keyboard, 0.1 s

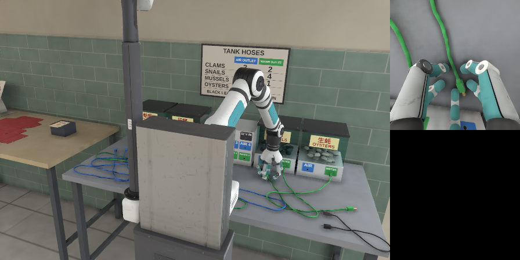R 394 737 1383, 0 100 0, -48 0 88, 49, tips 0 -33 147, 30 -10 146, 20 26 147, -18 26 147, -28 -9 146. Base. Camera 751, 1 34 94, 100 -2 0

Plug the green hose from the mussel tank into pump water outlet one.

> x3
